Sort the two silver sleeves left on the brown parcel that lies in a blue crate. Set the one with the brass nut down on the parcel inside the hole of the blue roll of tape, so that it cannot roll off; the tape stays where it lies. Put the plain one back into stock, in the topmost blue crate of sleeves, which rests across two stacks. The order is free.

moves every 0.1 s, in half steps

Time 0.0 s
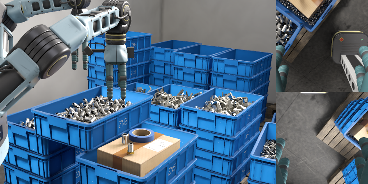C516 R485577521499600500490500599112t519434631i519566631m481566631r481434631e449539456 L451571585500600500511500401112t519566631i519434631m481434631r481566631e377535597

R498498496 L499498498t500499500i500501500m500501500r500499500
L504508500501498497500t500488500i500512500m500512500r500488500
L513524503503498492500
L527548504503494485500t500489500i500511500m500511500r500489500
R497500499 L540570508505492479500t500489500i500511500m500511500r500489500
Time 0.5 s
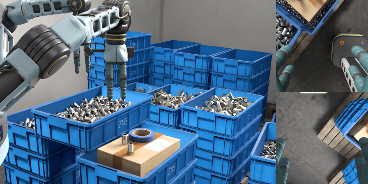C516 R486577521499600500490500599112t519434631i519566631m481566631r481434631e449539456 L453576586505600501512501401091t519553631i519446631m481446631r481554631e377536598

L551586512505490475500t500489500i500511500m500511500r500489500
L557596514508488471500t500489500i500511500m500511500r500489500
L558600513507488469500t500489500i500511500m500511500r500489500e504522521
L558602513509488469500t500489500i500511500m500511500r500489500e506518517
L560602512508488467500t500490500i500511500m500511500r500489500e512514514
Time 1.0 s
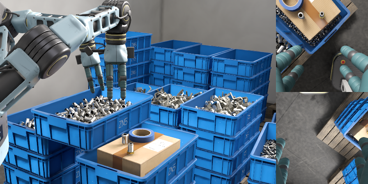C516 R485577521499600500490500599112t519434631i519566631m481566631r481434631e449539456 L465595589522597507521502402057t519535631i519462632m481462632r481538632e378540602

L560602512508488467500t500495500i500505500m500505500r500495500e520512512
L560600512506490468500t500496500i500505500m500505500r500495500e528508510
L560600512507490469500t500497499i500505499m500505499r500495499
L561600514507490469500t500491498i500514497m500514497r500486497
L564600514508490471500t500497499i500505499m500505499r500495499
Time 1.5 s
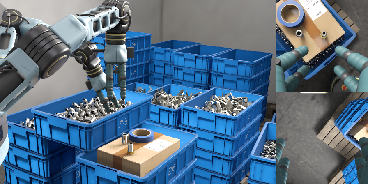C516 R485577521499600500490500599112t519434631i519566631m481566631r481434631e449539456 L478615593540591514529502404036t519526630i519474630m481474630r481526630e384541604

L565600513507490469500t500502500i500499500m500499500r500501500
L566598515507490469500i500495501m500495501r500505501
L568594514505492475500t500503501
L571590515502494483500
L566578515
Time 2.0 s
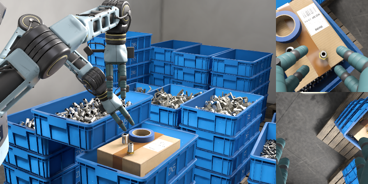C516 R485577521500600500490500599112t519434631i519566631m481566631r481434631e449539456 L492633596552583520534501406043t519530631i519470631m481470631r481530631e400546606

L557562514
L540540508500500496500
hold
hold
L502500499
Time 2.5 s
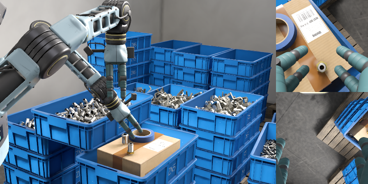C516 R485577521499600500490500599112t519434631i519566631m481566631r481434631e449539456 L499640598554582520535500406044t519530631i519470631m481470631r481530631e409551607

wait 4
L497496499
hold
hold
hold
L499514498t500495500i500505500m500505500r500495500
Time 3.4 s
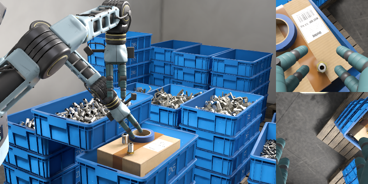C516 R485577521499600500490500599112t519434631i519566631m481566631r481434631e449539456 L499640598554582520534500406043t519530631i519470631m481470631r481530631e409551607

L499532498
L499550498t500495500
L499558498t500495500i500505500m500505500r500495500
L499558498t500495500i500505500m500505500r500495500
L499552498t500495500i500505500m500505500r500495500
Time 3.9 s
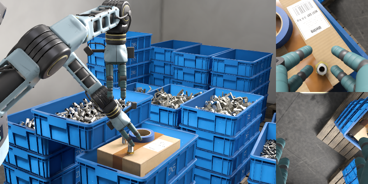C516 R485577521499600500490500599112t519434631i519566631m481566631r481434631e449539456 L499650598554582520535500406027t519521631i519478631m481478631r481522631e413556608

L499536498502500499500t500495500i500505500m500505500r500495500
Lt500495500i500505500m500505500r500495500
Lt500495500i500505500m500505500r500495500
Lt500495500i500504500m500505500r500495500
Lt500495500i500504500m500499500r500501500
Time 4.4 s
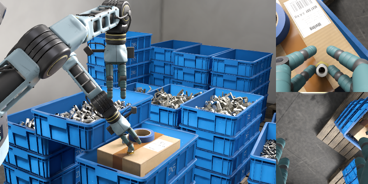C516 R485577521499600500490500599112t519434631i519566631m481566631r481434631e449539456 L499654598554582520535501406013t519514631i519484631m481483631r481517631e415559609

Lt500495500i500504500m500499500r500501500
Lt500495500i500504500
Lt500495500i500504500
Lt500494500i500504500
Li500505500
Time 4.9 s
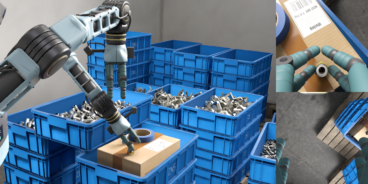C516 R485577521499600500490500599112t519434631i519566631m481566631r481434631e449539456 L499654598554582520535501406000t519506631i519490631m481482631r481518631e415559609

hold
Li500505500
Lt500497499i500503499m500503499r500497499
Lt500496498i500505497m500506498r500494498
Li500505497m500506498r500494498
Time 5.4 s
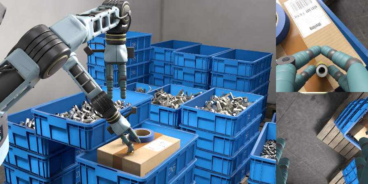C516 R485577521499600500490500599112t519434631i519566631m481566631r481434631e449539456 L499654598554582520535500406000t519504631i519492631m481483631r481517631e415559609

Lt500495498
Li500505498
hold
hold
Lt500497498i500505498
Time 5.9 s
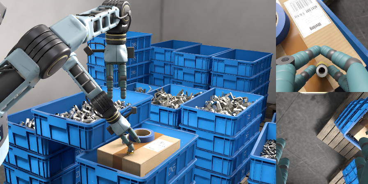C516 R485577521499600500490500599112t519434631i519566631m481566631r481434631e449539456 L499654598554582520535500406000t519504631i519491631m481483631r481517631e415559609

hold
Li500504498
hold
Lt500497499
hold
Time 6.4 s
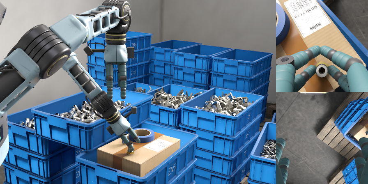C516 R485577521499600500490500599112t519434631i519566631m481566631r481434631e449539456 L499654598554582520535500406000t519504631i519491631m481483631r481517631e415559609

hold
hold
Lt500498499
hold
hold
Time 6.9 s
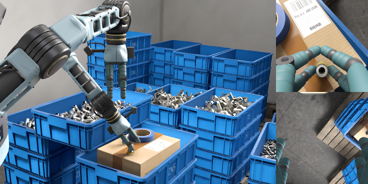C516 R485577521499600500490500599112t519434631i519566631m481566631r481434631e449539456 L499654598554582520535500406000t519504631i519491631m481483631r481517631e415559609

hold
hold
hold
hold
hold
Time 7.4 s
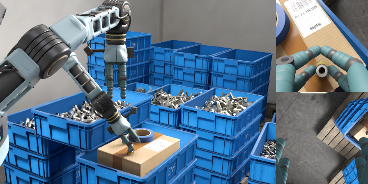C516 R485577521499600500490500599112t519434631i519566631m481566631r481434631e449539456 L499654598554582520535500406000t519504631i519491631m481483631r481517631e415559609

hold
hold
hold
Li500503499
hold
hold
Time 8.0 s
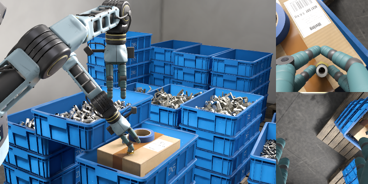C516 R485577521499600500490500599112t519434631i519566631m481566631r481434631e449539456 L499654598554582520535500406000t519504631i519491631m481483631r481517631e415559609

hold
Li500503498
hold
hold
hold
hold
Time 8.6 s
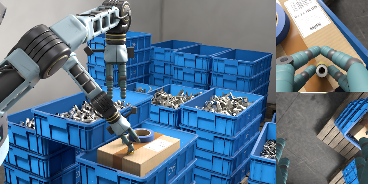C516 R485577521499600500490500599112t519434631i519566631m481566631r481434631e449539456 L499654598554582520535500406000t519504631i519491630m481483631r481517631e415559609

hold
hold
hold
hold
hold
hold
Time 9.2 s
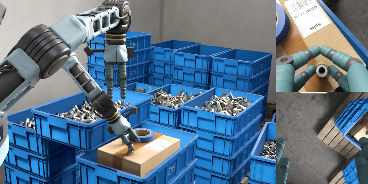C516 R485577521499600500490500599112t519434631i519566631m481566631r481434631e449539456 L499654598554582520535500406000t519504631i519491630m481483631r481517631e415559609

hold
hold
hold
hold
hold
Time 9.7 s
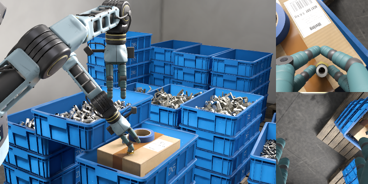C516 R485577521499600500490500599112t519434631i519566631m481566631r481434631e449539456 L499654598554582520535501406000t519504631i519491630m481483631r481517631e415559609

hold
hold
hold
hold
hold
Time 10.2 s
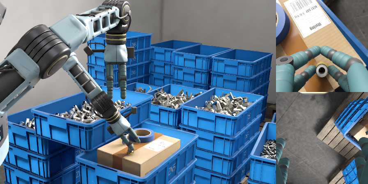C516 R485577521499600500490500599112t519434631i519566631m481566631r481434631e449539456 L499654598554582520535500406000t519504631i519491630m481483631r481517631e415559609

hold
hold
hold
hold
hold
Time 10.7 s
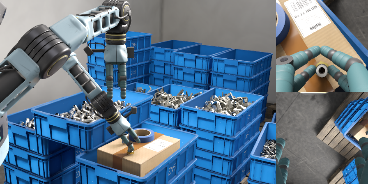C516 R485577521499600500490500599112t519434631i519566631m481566631r481434631e449539456 L499654598554582520535500406000t519504631i519491630m481483631r481517631e415559609

hold
hold
hold
hold
hold
L497492499
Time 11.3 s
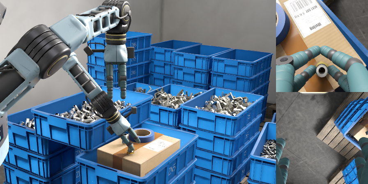C516 R485577521499600500490500599112t519434631i519566631m481566631r481434631e449539456 L499654598554582520535500406000t519504631i519491630m481483631r481517631e415559609

L497486499
L497470499
L499458503i500504499
L506446524500496500500e487464489
L513446552500490500500e489464488
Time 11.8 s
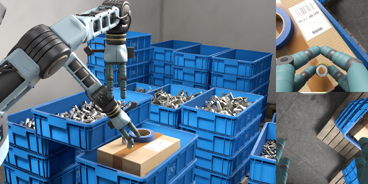C516 R485577521499600500490500599112t519434631i519566631m481566631r481434631e449539456 L499647600554582521535500406000t519504631i519491631m481483631r481517631e412556609

L523458585500486500500e499476489
L529474609500482500500
L532490623500480500500
L532496627500480500500
L532498623500480500500
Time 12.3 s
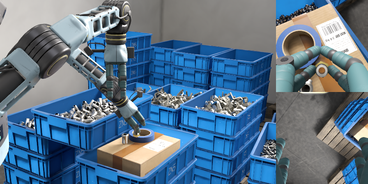C516 R486577522499600500490500599112t519434631i519566631m481566631r481434631e449539456 L505644621551582526546500411000t519504631i519491631m481483631r481517631e413554607

L530496615500480500500
L524496595502484499500
L517498572502488499500
L510498545502492499500
hold
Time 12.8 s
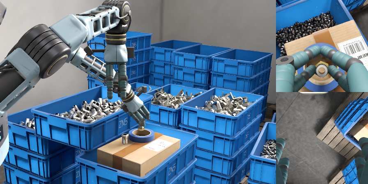C516 R486577522499600500490500599112t519434631i519566631m481566631r481434631e449539456 L509644638548582531554500416000t519504631i519491631m481483631r481517631e417559608

hold
hold
hold
L499510498
L499522498
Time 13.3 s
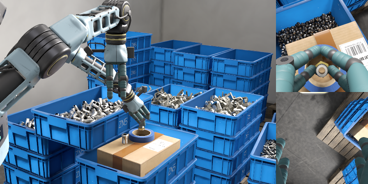C516 R485577521499600500490500599112t519434631i519566631m481566631r481434631e449539456 L510645638548582531555500416000t519504631i519491631m481483631r481517631e418560608

L499534498
L499538498t500499499i500503499
L500538496t500504499i500498499m500502499r500498499
L500536496t500515500i500489500m500497500r500503500
L498526496t500520500i500484500m500493500r500507500
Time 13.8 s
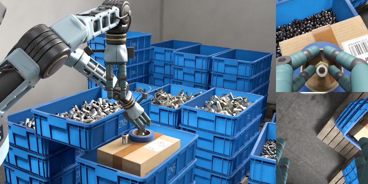C516 R485577521499600500490500599112t519434631i519566631m481566631r481434631e449539456 L510652638548582531555500416011t519513631i519486630m481482631r481518631e422563607

Lt500517501i500486501m500493500r500507500
Lt500509500r500505500
L496500497503500501500t500503500m500498500r500502500
Li500499500
Lt500499500
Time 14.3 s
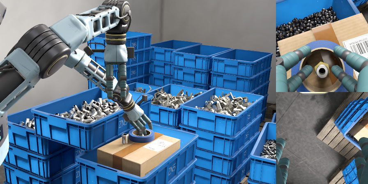C516 R485577521499600500490500599112t519434631i519566631m481566631r481434631e449539456 L510654638548582532555501416035t519526631i519475631m481476631r481524631e423563606

hold
Li500501500
L499496498t500499500
L499486498
L499470498t500501500i500498500m500498500r500502500
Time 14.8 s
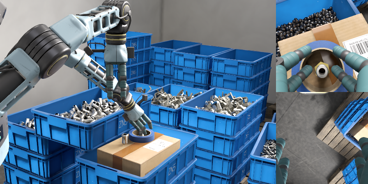C516 R486577521499600500490500599112t519434631i519566631m481566631r481434631e449539456 L510653638548582532555501416032t519524631i519476631m481476631r481524631e423563606

L495448496t500506500i500494500m500494500r500506500
L490426489
L472428472496502502500
L447446451497502506500
L427470432494502510500
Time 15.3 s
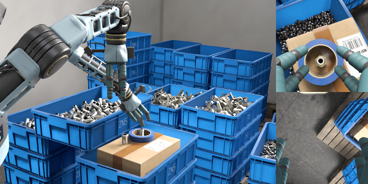C516 R485577521499600500490500599112t519434631i519566631m481566631r481434631e449539456 L505642634547583531554501416044t519530631i519470631m481470631r481530631e415557608

L416488424494502510500
L423498429494502510500
L437502443496502509500
L457502461497502506500
L475502477
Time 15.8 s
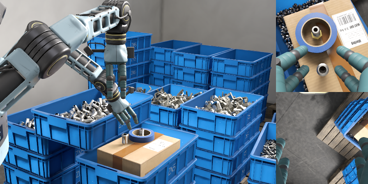C516 R485577521499600500490500599112t519434631i519566631m481566631r481434631e449539456 L493641623543586527553501415044t519530631i519470631m481470631r481530631e405552609

hold
hold
hold
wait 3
L499514498t500497500i500503500m500503500r500497500
L499532498i500505500m500504500r500495500
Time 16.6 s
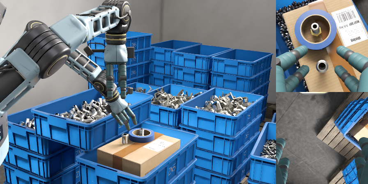C516 R485577521499600500490500599112t519434631i519566631m481566631r481434631e449539456 L492642622542586527553501415043t519530631i519470631m481471631r481529631e405552609

L499550498t500497500i500503500m500503500r500497500
L499558498498500501500t500497499i500505499m500505499r500495499
L499558498t500496500i500504500m500504500r500496500
L500552500t500496500i500505500m500504500r500496500
L499536498t500496501m500504501r500496501
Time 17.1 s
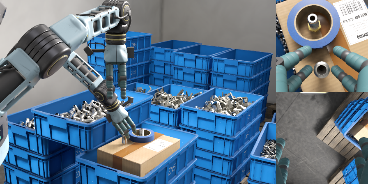C516 R485577521499600500490500599112t519434631i519566631m481566631r481434631e449539456 L492652622542587526553500415031t519524631i519477631m481476631r481523631e409557610

Lt500496500i500504500m500504500r500496500
Lt500495500i500504500m500504500r500496500
Lt500495500i500504500m500505500r500495500
Lt500495500i500504500r500495500
Lt500495500i500504500m500504500r500495500
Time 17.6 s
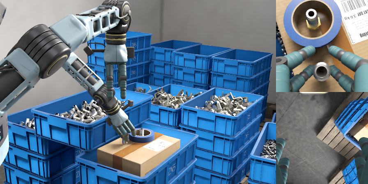C516 R485577521499600500490500599112t519434631i519566631m481566631r481434631e449539456 L492655622542587526553500415019t519517631i519482631m481482631r481518631e410558610

Lt500495500i500504500m500499500r500501500
Lt500495500i500504500r500501500
Lt500495500i500504500
Lt500495500i500504500
Lt500495500i500499500
